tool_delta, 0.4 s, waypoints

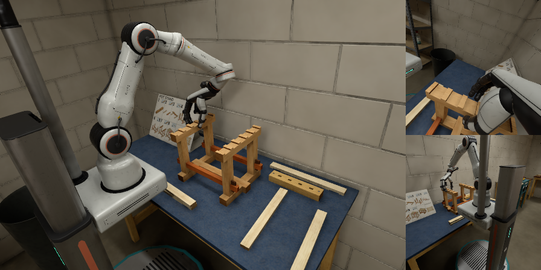R -96 527 1112, -20 96 -21, -73 0 69, 52, tips 21 30 177, 33 103 178, 9 103 177, -14 57 93, -30 56 84. Base. Camera 804, -5 47 88, 100 10 0

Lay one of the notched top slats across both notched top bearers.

R486478436499487497499t500500500i500500500m500500500r500500499l500500500 B500500500
